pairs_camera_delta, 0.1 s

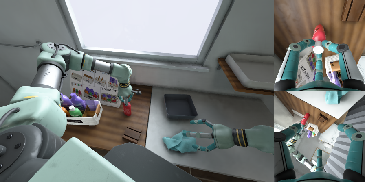R 251 198 514, -71 19 68, -39 70 -60, 105, tips 0 -60 147, 52 30 147, -52 30 146. L -70 70 742, 0 70 71, 15 71 -69, 23, tips 0 17 148, 18 -11 147, -18 -11 147. Base. Head 30 46. Camera 722, 0 -69 -72

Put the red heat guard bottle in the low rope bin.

R: position x=+0 y=+0 z=+0 grip=+1 thumb thumb_x=+0 thumb_y=-1 thumb_z=+0 index index_x=+0 index_y=+0 index_z=+0 middle middle_x=+0 middle_y=+0 middle_z=+0 | L: position x=+0 y=+0 z=+1 grip=-18 thumb thumb_x=+0 thumb_y=-19 thumb_z=-12 index index_x=-26 index_y=+15 index_z=-17 middle middle_x=+24 middle_y=+14 middle_z=-16 | base forward=+0 left=+0 turn_left=+0.0
